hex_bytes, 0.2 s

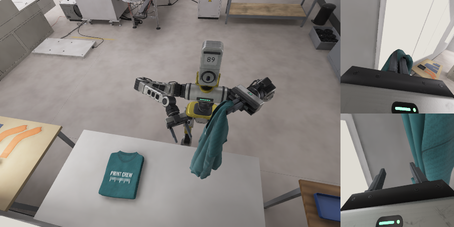R 17 774 410, 32 32 -89, 94 1 35, 66. L 169 490 363, -82 -10 -56, -56 -1 83, 3. Base. Camera 1391, -5 81 59, 100 6 0

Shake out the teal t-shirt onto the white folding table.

88F7947107D07D97F56678157FC7FE800800800FFF800800800
